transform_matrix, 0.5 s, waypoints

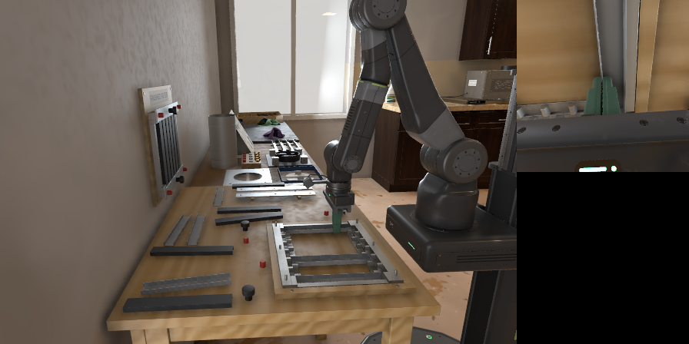R 347 -51 19, 0 0 -100, 0 -100 0, 0. Base. Camera 591 824 464, -2 -96 -29, -100 3 -3
matrix: 1.000 0.003 -0.001 0.347 0.003 -1.000 -0.003 -0.051 -0.001 0.003 -1.000 0.019; gripper: 0.000
base: 0.000 0.000 0.000

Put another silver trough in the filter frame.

matrix: 1.000 0.003 0.000 0.347 0.003 -1.000 -0.003 -0.051 0.000 0.003 -1.000 0.019; gripper: 0.013
